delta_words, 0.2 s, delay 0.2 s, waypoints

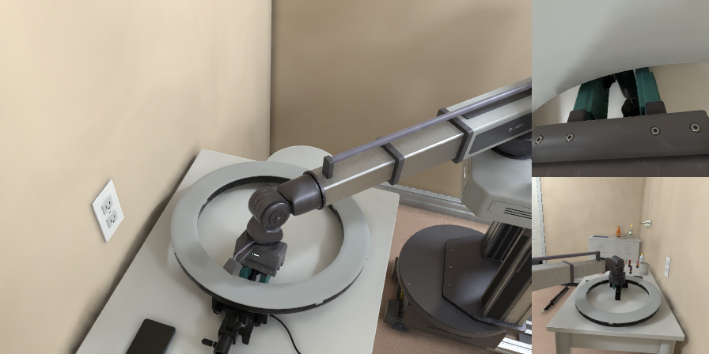R -20 893 558, -17 93 -32, -91 -2 42, 31. Camera 1680, 0 72 70, 100 -1 0

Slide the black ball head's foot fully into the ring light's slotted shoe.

R down 4 tipaway 0 close 31
